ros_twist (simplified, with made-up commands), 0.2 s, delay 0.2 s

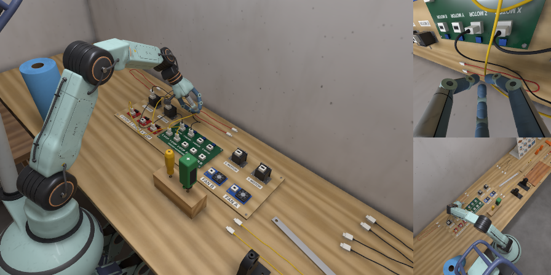R 579 -4 953, 27 -49 -83, 55 79 -29, 12, tips 0 -14 147, 12 7 147, -12 7 146. Base. Camera -97 -662 1679, 55 48 -69, 69 -73 4

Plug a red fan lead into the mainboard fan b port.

twist: {linear: {x: 0.081, y: -0.088, z: -0.017}, angular: {x: -0.43, y: 0.37, z: 0.41}}
gripper: {position: 0.012}
thumb: {thumb_x: 0.000, thumb_y: 0.000, thumb_z: 0.000}
index: {index_x: 0.000, index_y: 0.000, index_z: 0.000}
middle: {middle_x: 0.000, middle_y: 0.000, middle_z: 0.000}
cmd_vel: {linear: {x: 0.000, y: 0.000}, angular: {z: 0.00}}
